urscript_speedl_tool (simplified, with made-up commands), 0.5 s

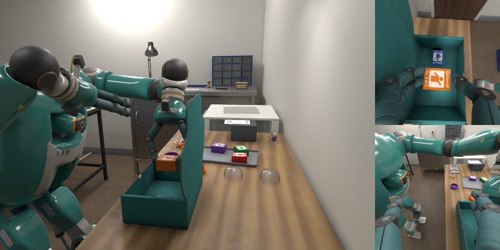R -225 119 648, 10 46 88, 99 -2 -10, 126, tips 0 -75 146, 12 74 147, -12 74 147. L -56 243 634, -9 89 -44, -98 0 20, 47, tips 0 32 145, 12 -32 146, -12 -32 146. Base. Camera 363, 0 24 97, 100 2 0

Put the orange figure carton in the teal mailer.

right: speedl(in_tool([0.000, 0.000, 0.000, 0.00, 0.00, 0.00]), a=5)
right: rq_move(0)
right: set_thumb([0.000, 0.000, 0.000])
right: set_index([0.000, 0.000, 0.000])
right: set_middle([0.000, 0.000, 0.000])
left: speedl(in_tool([-0.027, 0.001, 0.073, 0.00, 0.00, 0.00]), a=5)
left: rq_move(191)
left: set_thumb([0.000, 0.000, 0.000])
left: set_index([0.000, 0.000, 0.000])
left: set_middle([0.000, 0.000, 0.000])
set_base([0.000, 0.000, 0.000])
